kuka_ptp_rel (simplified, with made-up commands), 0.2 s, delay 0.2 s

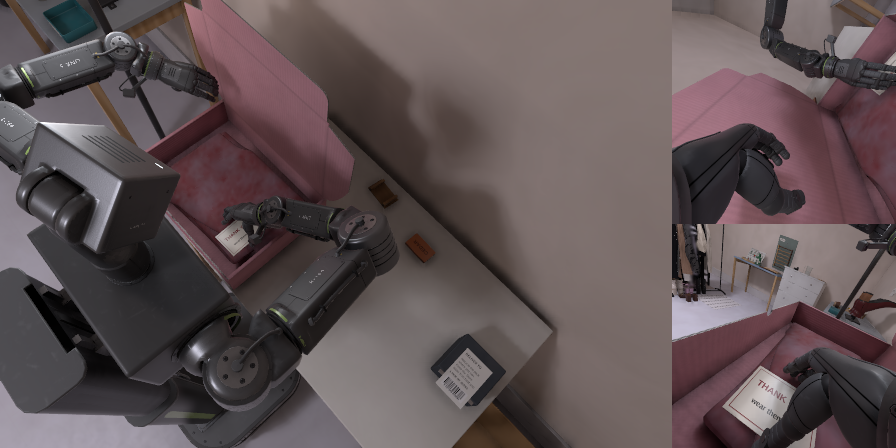R joints 84 -2 -131 95 -44 14 139, 265 138 44, -34 0 -94, -14 99 5, 81, tips 12 -10 103, 17 86 105, 3 89 105, -11 89 102, -23 88 86. L joints 108 110 -119 112 -42 45 80, 396 401 232, 51 -15 -85, -32 88 -34, 40, tips 13 -13 104, 18 -65 105, 3 -66 105, -10 -66 102, -23 -67 92. Torso joints 743. Base. Camera 104 -321 1140, 31 26 -92, 74 -67 6

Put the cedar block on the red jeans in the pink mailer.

R: PTP_REL {A1 5.69, A2 0.33, A3 0.80, A4 4.72, A5 1.65, A6 -0.49, A7 2.57}
